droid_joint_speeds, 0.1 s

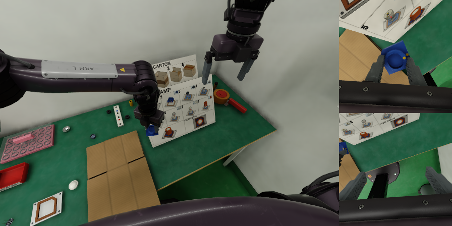R joints -21 146 40 105 -77 50 142, 446 -236 437, 0 0 -100, 0 -100 0, 110. L joints 106 12 -113 95 -70 14 140, 459 14 186, 0 0 -100, -53 -85 0, 40. Torso joints 785. Base. Camera 131 -14 690, 62 -10 -78, -16 -99 0

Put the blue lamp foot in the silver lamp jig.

[0.00, -0.01, -0.01, 0.00, 0.00, -0.01, -0.01, 0.00, 0.05, 0.52, -0.38, 0.73, 0.34, -0.33, -0.02, 0.73, 0.001, 0.000, 0.000, 0.00]
